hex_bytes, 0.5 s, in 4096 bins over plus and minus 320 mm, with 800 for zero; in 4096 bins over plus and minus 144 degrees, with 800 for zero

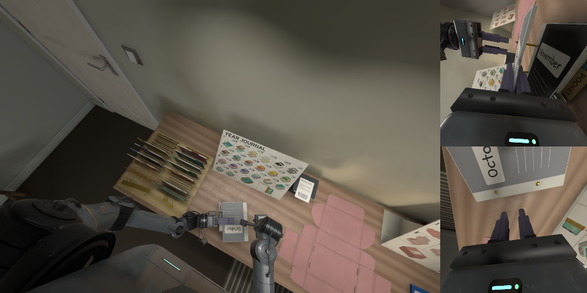R 177 882 -58, -4 100 0, 1 0 100, 24. L 56 903 -41, 99 10 0, -10 99 0, 8. Base. Head 29 68. Camera 982, 0 93 37, 100 0 0

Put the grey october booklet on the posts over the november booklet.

800800800800800800BFE8008C481B7AD802800F26800800800800800
